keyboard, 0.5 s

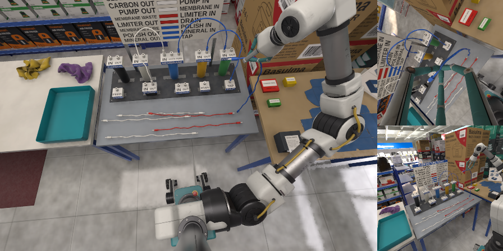R 245 500 488, -4 88 47, 3 47 -88, 0, tips 0 -5 199, 5 4 199, -2 5 200. Base. Camera 1738, 0 93 36, 100 0 0

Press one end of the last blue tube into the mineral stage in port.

> z26
